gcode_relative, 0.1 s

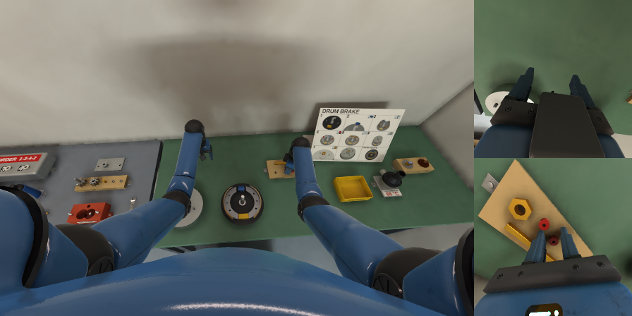R 581 -245 891, 0 0 -100, -92 38 0, 31. L 580 209 967, 0 0 -100, 21 -98 0, 74. Base. Camera 99 4 1747, 53 3 -85, 6 -100 0

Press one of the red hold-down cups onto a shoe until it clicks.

T1 G91 G1 X0.0 Y0.1 Z0.0 A-0.2 B0.0 C0.0 S30.9
